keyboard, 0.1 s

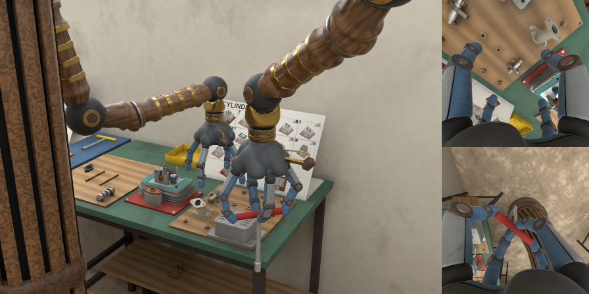R 87 568 1045, 0 100 0, -96 0 -28, 103, tips 0 -61 178, 14 0 178, 0 61 178, -13 0 178. L -21 701 1571, 0 100 0, -49 0 -87, 148, tips 0 84 184, 101 0 183, 0 -84 184, -103 0 181. Base. Camera 807, 0 36 93, 100 0 0

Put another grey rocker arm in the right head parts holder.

R> x15 L> z48 index 1 0 -1 ring -6 0 -5
